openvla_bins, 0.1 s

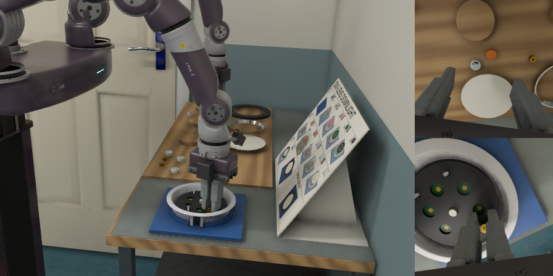R 9 146 1024, -4 93 36, 87 21 -44, 13. L 19 -107 1430, -3 94 35, 45 -30 84, 72. Base. Camera 553, 4 -93 -36

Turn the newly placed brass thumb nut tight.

128 128 128 127 148 137 75 128 128 128 128 128 128 197 128 128 128
